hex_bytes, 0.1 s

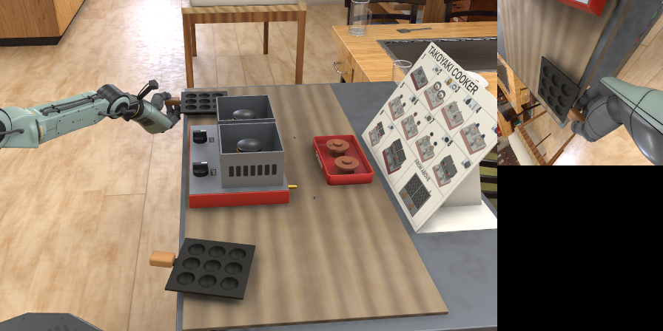R -233 684 1439, 19 -1 98, 40 92 -7, 15, tips 20 40 148, 30 78 151, 8 68 148, -14 52 68. Camera 719, 0 53 85, 100 0 0

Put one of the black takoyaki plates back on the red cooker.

81D7BF800800800800FFF800800800800800800800800800800800800
